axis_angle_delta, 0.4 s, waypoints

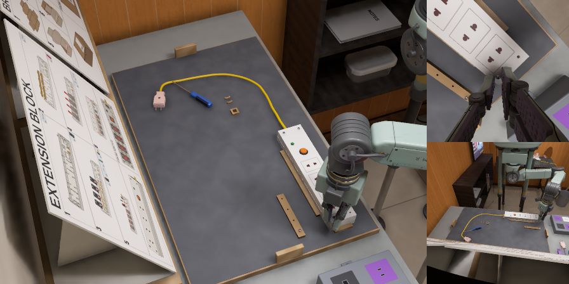R 561 258 67, 0 0 -100, -72 70 0, 11. Base. Camera 972 861 1124, -17 -63 -76, -96 28 -2

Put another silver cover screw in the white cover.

position: 0.0 0.0 0.2; rotation: 0.03 -0.01 1.00 1.6; gripper: 1.1
